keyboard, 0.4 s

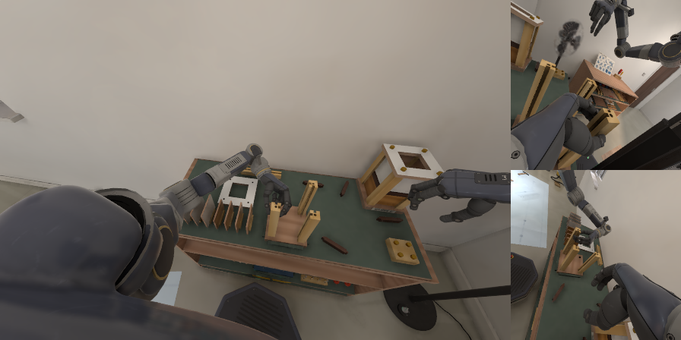R 411 366 186, 0 100 0, -79 0 61, 44, tips 15 17 124, 24 76 125, 6 76 125, -10 40 66, -21 39 59. L 65 523 260, -17 32 -93, -98 -1 17, 24, tips 14 -27 124, 23 -66 126, 6 -65 125, -10 -38 58, -22 -42 51. Base. Camera 753, 0 76 65, 100 0 0

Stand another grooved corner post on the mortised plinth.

L> d1 f8 s2 x15
